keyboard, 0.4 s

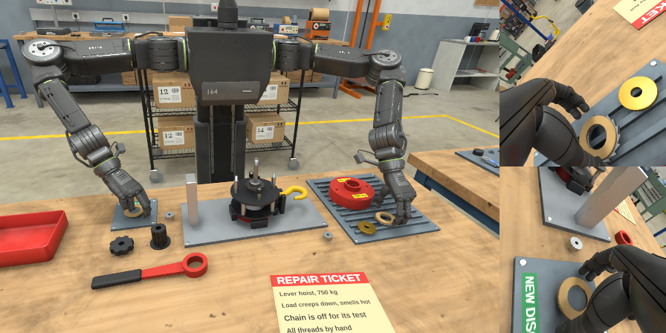R -283 483 614, 0 100 0, 90 0 -44, 64, tips 13 1 105, 20 78 106, 6 77 105, -8 34 56, -17 33 50. L 390 467 608, 0 100 0, -30 0 95, 61, tips 12 4 104, 21 -69 105, 5 -69 105, -8 -35 47, -18 -35 43. Base. Camera 508, 2 49 87, 100 -4 0

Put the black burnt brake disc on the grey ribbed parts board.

L> a74 r47 w4 q10 z20 thumb 2 1 -1 index -1 -9 0 middle 0 -8 0 ring 0 1 4 little 0 1 4
